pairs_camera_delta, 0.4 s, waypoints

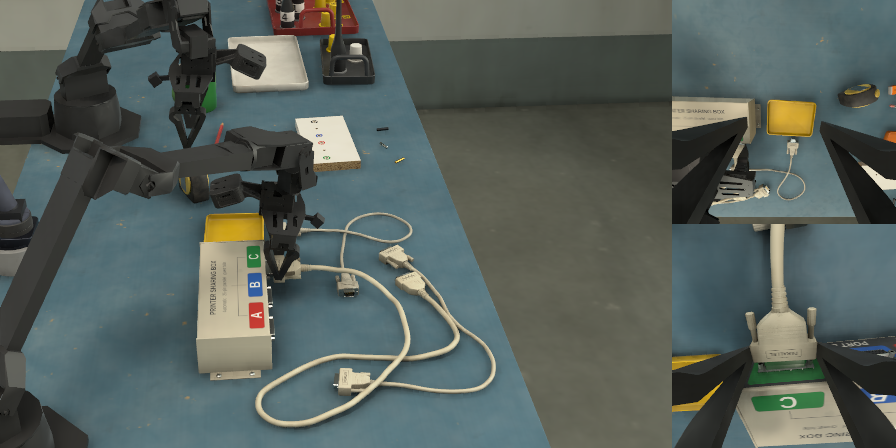R -91 61 1480, -15 84 53, 5 54 -84, 54. L -226 -144 1480, -7 84 54, -7 -54 84, 66. Camera 886, 1 -85 -53

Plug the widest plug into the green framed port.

R: position x=-2 y=+0 z=+0 rotation rx=+0.3 ry=-2.1 rz=-1.1 grip=-10 | L: position x=+0 y=+0 z=+0
